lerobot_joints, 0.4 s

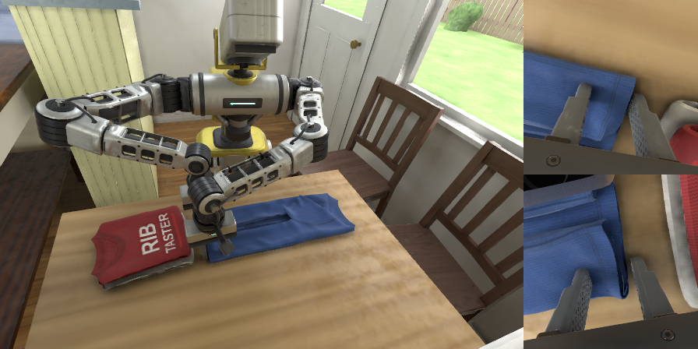R joints 101 43 -110 127 -92 72 -104, 337 -125 795, 3 6 -100, 13 -99 -6, 39. L joints 91 -13 -100 56 98 -86 -103, 447 -113 795, -4 5 -100, 13 -99 -6, 38. Torso joints 284. Base. Camera 857 -126 1395, -74 21 -64, 20 98 9
{"right_j1.pos": 101.1, "right_j2.pos": 43.3, "right_j3.pos": -109.9, "right_j4.pos": 127.5, "right_j5.pos": -92.3, "right_j6.pos": 71.6, "right_j7.pos": -104.4, "right_grip.pos": 36, "left_j1.pos": 91.2, "left_j2.pos": -13.2, "left_j3.pos": -100.1, "left_j4.pos": 56.4, "left_j5.pos": 97.7, "left_j6.pos": -85.7, "left_j7.pos": -103.4, "left_grip.pos": 34, "t1.pos": 284.0, "forward.pos": 0.0, "left.pos": 0.0, "turn_left.pos": 0.0}

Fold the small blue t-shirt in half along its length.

{"right_j1.pos": 100.7, "right_j2.pos": 42.0, "right_j3.pos": -109.8, "right_j4.pos": 126.7, "right_j5.pos": -92.1, "right_j6.pos": 71.9, "right_j7.pos": -103.9, "right_grip.pos": 25, "left_j1.pos": 91.0, "left_j2.pos": -12.3, "left_j3.pos": -100.1, "left_j4.pos": 57.4, "left_j5.pos": 97.6, "left_j6.pos": -85.4, "left_j7.pos": -103.3, "left_grip.pos": 25, "t1.pos": 283.2, "forward.pos": 0.0, "left.pos": 0.0, "turn_left.pos": 0.0}
